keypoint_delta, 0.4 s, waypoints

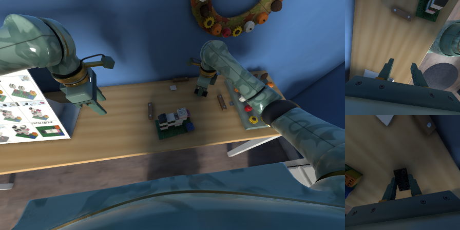R 141 487 393, 0 100 1, 38 -1 93, 31. L -236 348 225, 0 100 0, 29 0 -96, 47. Base. Camera 529, 0 88 47, 100 0 0

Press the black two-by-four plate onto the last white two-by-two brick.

R455419434505500532497501464 L500500500
